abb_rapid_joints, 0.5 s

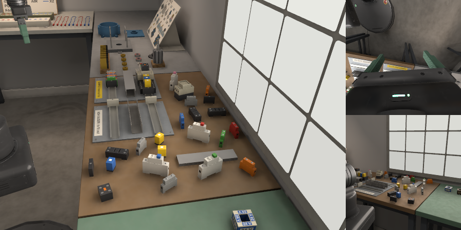R joints -72 22 85 0 74 72, 258 404 1119, 0 0 -100, 0 100 0, 110. Torso joints 493. Base. Camera 199 -886 1494, 43 73 -54, 87 -49 3
MoveAbsJ [-72.2,21.6,84.6,0.0,73.9,72.2], vmax, fine, tool0;
g_MoveTo 110.0;
Set_torso [492.7];
Set_base [0.0,0.0,0.0];

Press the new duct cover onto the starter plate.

MoveAbsJ [-72.2,21.4,84.7,0.0,73.9,72.2], vmax, fine, tool0;
Set_base [109.2,47.7,-3.4];
